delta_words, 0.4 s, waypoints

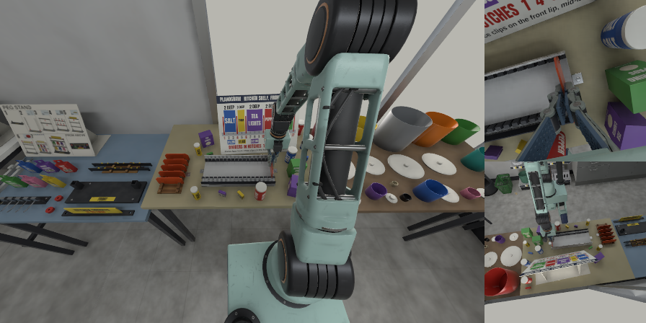R 141 609 483, 0 100 0, 100 0 0, 2. Base. Camera 1477, 0 78 62, 100 0 0

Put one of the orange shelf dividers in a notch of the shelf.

R down 12 away 1 tipaway 1 close 2 B500500500
